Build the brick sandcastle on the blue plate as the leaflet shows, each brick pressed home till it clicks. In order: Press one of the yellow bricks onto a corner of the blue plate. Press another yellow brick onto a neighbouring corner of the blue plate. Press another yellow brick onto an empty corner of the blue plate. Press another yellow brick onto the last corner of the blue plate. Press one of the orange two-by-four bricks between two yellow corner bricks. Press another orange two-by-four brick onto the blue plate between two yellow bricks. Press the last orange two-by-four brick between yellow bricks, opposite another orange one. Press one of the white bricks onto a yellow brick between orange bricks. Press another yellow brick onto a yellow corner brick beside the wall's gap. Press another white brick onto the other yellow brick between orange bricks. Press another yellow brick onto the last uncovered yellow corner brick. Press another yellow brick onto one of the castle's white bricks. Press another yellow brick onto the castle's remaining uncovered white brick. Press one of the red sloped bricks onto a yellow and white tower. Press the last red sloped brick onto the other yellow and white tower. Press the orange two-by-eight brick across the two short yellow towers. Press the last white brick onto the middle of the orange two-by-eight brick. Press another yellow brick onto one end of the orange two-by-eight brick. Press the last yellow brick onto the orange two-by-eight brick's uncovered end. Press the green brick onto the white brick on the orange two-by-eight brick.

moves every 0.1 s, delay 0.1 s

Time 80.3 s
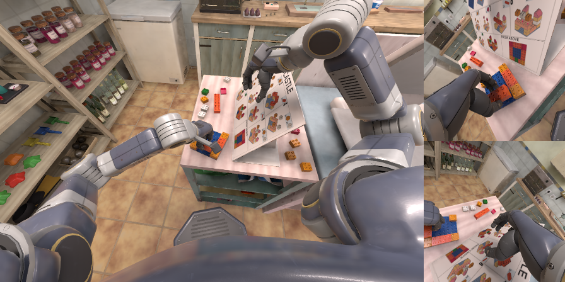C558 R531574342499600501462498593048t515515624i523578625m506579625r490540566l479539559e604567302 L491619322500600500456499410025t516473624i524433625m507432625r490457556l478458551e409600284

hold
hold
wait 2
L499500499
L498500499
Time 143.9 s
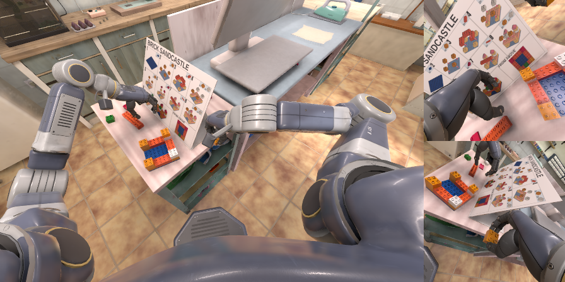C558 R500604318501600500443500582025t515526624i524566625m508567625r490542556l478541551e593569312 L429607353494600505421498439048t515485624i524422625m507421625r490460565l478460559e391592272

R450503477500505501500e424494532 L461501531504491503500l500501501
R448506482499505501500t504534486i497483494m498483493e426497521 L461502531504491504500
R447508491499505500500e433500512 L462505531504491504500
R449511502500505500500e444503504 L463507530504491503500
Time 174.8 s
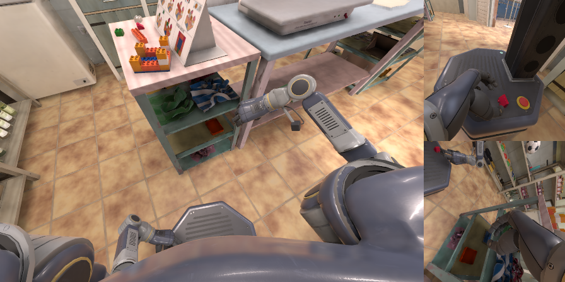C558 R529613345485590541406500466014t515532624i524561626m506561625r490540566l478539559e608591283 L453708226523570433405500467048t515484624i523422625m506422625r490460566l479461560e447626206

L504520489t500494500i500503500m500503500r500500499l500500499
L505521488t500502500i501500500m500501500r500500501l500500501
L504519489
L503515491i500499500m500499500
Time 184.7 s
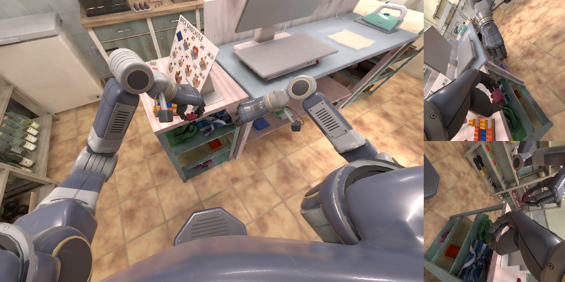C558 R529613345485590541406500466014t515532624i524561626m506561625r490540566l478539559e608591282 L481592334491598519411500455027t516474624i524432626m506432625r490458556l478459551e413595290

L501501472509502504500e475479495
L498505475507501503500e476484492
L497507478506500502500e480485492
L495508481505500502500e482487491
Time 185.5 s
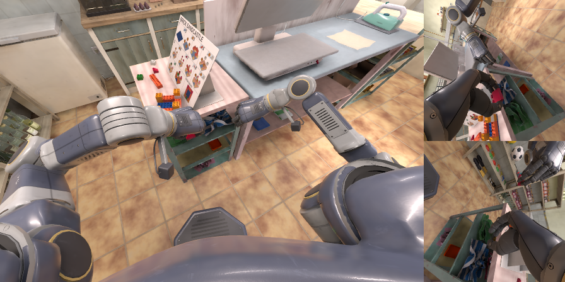C558 R529613345485590541406500466014t515532624i524561626m506561625r490540566l478539559e608591283 L480595316482591538410500457027t516474624i524432626m506432625r490458556l478459551e395579285

hold
L499500498
hold
hold
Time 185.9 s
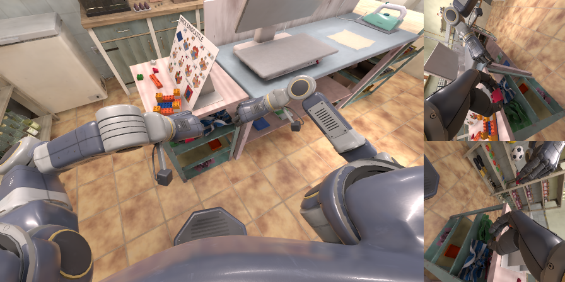C558 R529614345485590541406500466014t515532624i524561626m506561625r490540566l478539559e608591283 L479596314481590539410500457027t516474624i524432626m506432625r490458556l478459551e393578284

hold
hold
Lt500488497
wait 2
R500495499500502500500t500493500i500507500m500507500 L499499498
R499490499500504500500t500484500i500516500m500516500
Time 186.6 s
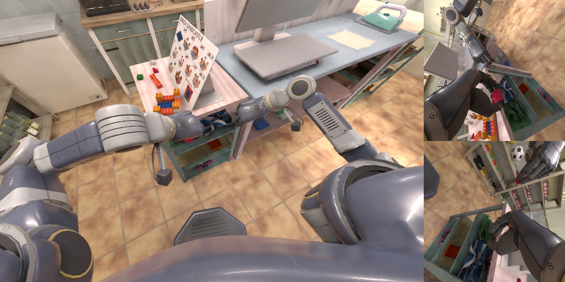C558 R529614345485590541406500466014t515532624i524561626m506561625r490540566l478539559e608591283 L479596314481590539410500457027t515474624i524432626m506432625r490458556l478459551e393578284

R499482498500508500500t500484500i500516500m500516500 L500499499
R499475498500512500500
R499471499500514500500
R498471499500514500500e506481507
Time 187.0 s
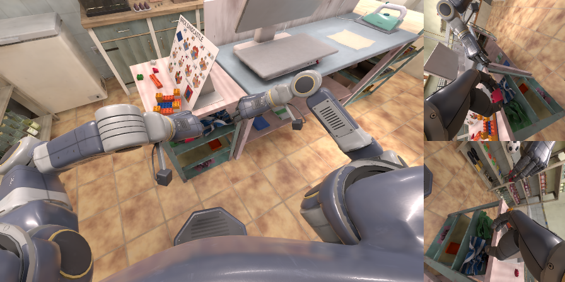C558 R529606345490590542403500477046t515517625i524578626m506578625r490540566l478539559e609588283 L479596314481590539410500457027t515474624i524432626m506432625r490458556l478459551e394578284

R498475499501512500500e506481506
R499480499501510500500
R499486499500507500500
R499491499500504500500
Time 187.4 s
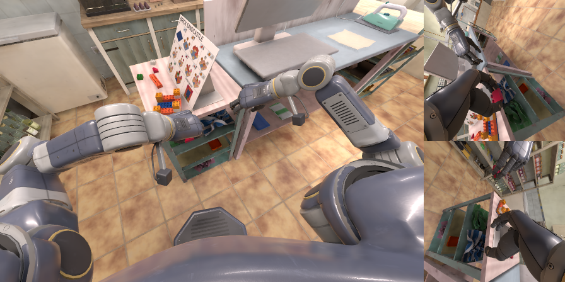C558 R529595345498590544400500496048t515515624i524579626m506579625r490540566l478539559e612581286 L479595314481590539410500457027t515474624i524432626m506432625r490458556l478459551e394578284

hold
hold
hold
hold
B501503498
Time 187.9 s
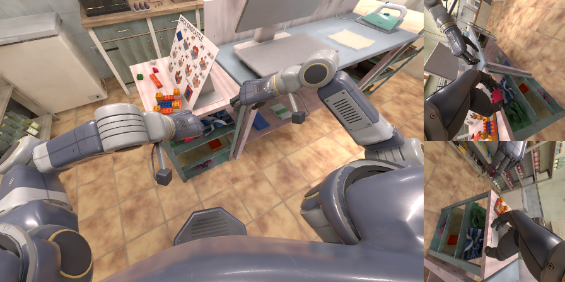C558 R529593345500590544400500499048t515515624i524579626m506579625r490540566l478539559e612579286 L479595314481590539410500457027t515474624i524432626m506432625r490458556l478459551e394578284

B502508495
B503512492
B505516490
B506519487
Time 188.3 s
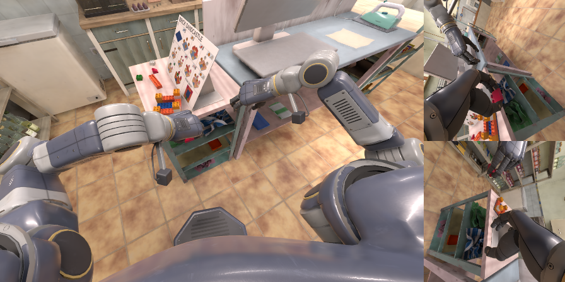C558 R529593345499590544400500499048t515515624i524579626m506579625r490540566l478539559e611579286 L479595314481590539410500457027t515474624i524432626m506432625r490458556l478459551e393578284

R499499499 B507523484
B507527482
B509530480
B510533478
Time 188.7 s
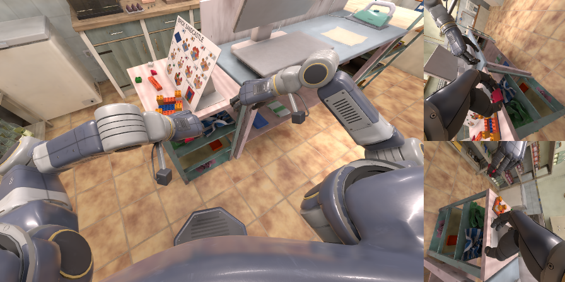C558 R529593345499590544400500499048t515515624i524579626m506579625r490540566l478539559e611579286 L479595314481590539410500457027t515474624i524432626m506432625r490458556l478459551e393578284

B511537476
B512541473
B513544471
B514546469
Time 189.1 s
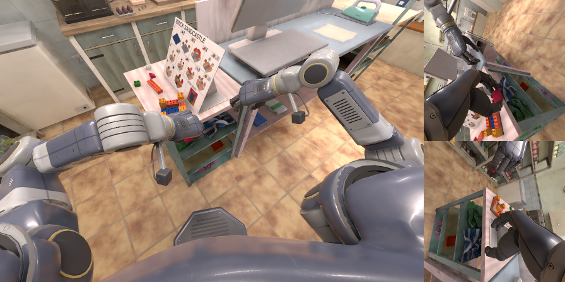C558 R529593345499590544400500499048t515515624i524579626m506579625r490540566l478539559e611579287 L479595314481590539410500457027t515474624i524432626m506432625r490458556l478459551e393578284

B515549467
B516552465
B517555463
B518557461
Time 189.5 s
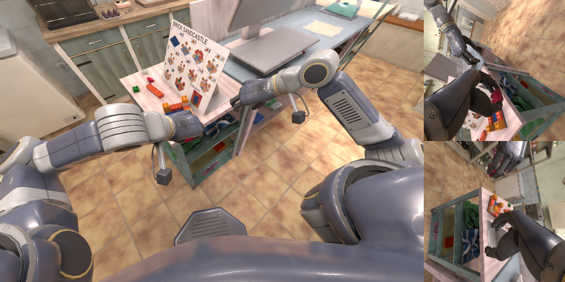C558 R529593345499590544400500499048t515515624i524579626m506579625r490540566l478539559e611579287 L479595314481590539410500457027t515474624i524432626m506432625r490458556l478459551e393578284

B519560460
B520562459
B520564458
B521565456
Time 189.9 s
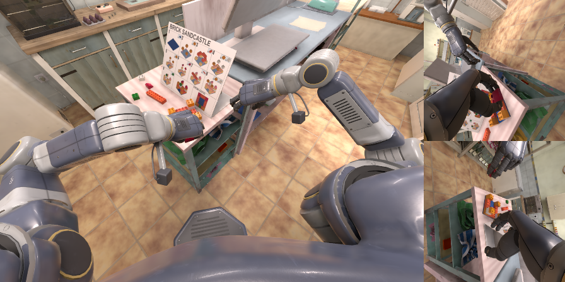C558 R529593345499590544400500499048t515515624i524579626m506579625r490540566l478539559e611579287 L479595314481590539410500457027t515474624i524432626m506432625r490458556l478459551e393578285

B521567455
Lt501489497i499507498m500506497 B522568454
B522569454
B523570453
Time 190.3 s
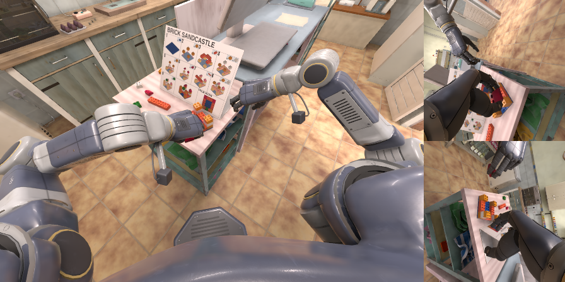C558 R529593345499590544400500499048t515515624i524579626m506579625r490540566l478539559e612579287 L479595314481590539410500457027t515474624i524433626m506432625r490458556l478459551e393578285

B523571452
B523572452
B523572452
B523572451
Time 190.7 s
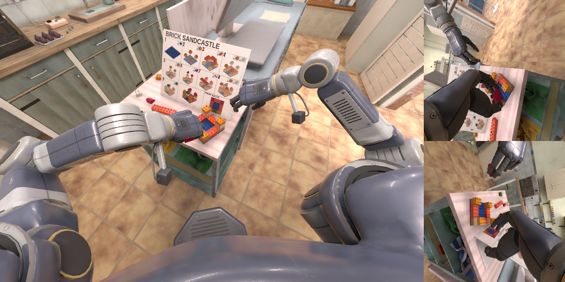C558 R529593345499590544400500499048t515515624i524579626m506579625r490540566l478539559e612579287 L479595314481590539410500457027t515475624i524433625m506433624r490458556l478459551e394578284

B523572451
B523572452
B523571453
B523570453
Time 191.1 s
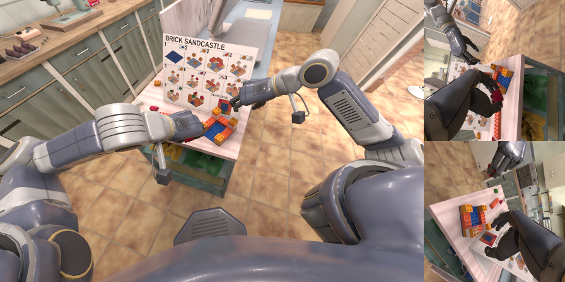C558 R529593345499590544400500499048t515515624i524579626m506579625r490540566l478539559e612579287 L479595314481590539410500457027t515475624i524433625m506433624r490458556l478459551e394578285

B522569453
B522569454
B522567455
B521566456
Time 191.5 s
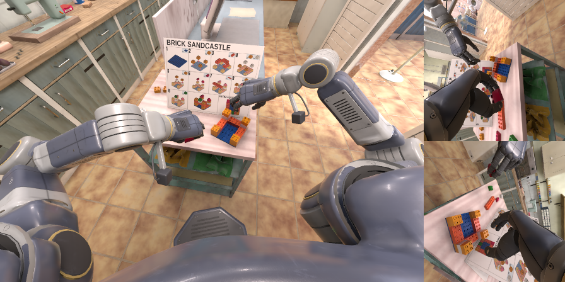C558 R529593345500590544400500499048t515515624i524579626m506579625r490540566l478539559e612579287 L479595314481590539410500457027t515475624i524433625m506433624r490458556l478459551e394578284

B520564457
B519562458
B519560459
B518558461
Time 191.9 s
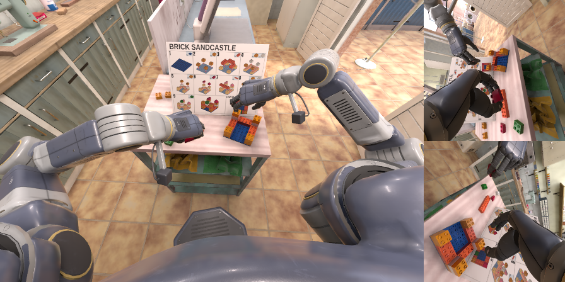C558 R529593345500590544400500499048t515515624i524579626m506579625r490540566l478539559e612579287 L479595314481590539410500457027t515475624i524433625m506433624r490458556l478459551e394578285

Lt502488497m500505499 B518556463
B517553465
B515550466
B514547468
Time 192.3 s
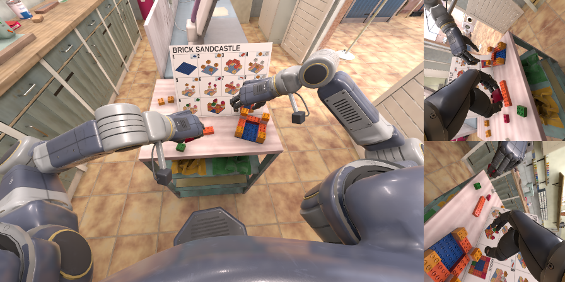C558 R529593345500590544400500499048t515515624i524579626m506579625r490540566l478539559e612579287 L479595314481590539410500457027t515475624i524433625m507433625r490458556l478459551e394578285

B513544470
B513541473
B511538475
B510535477
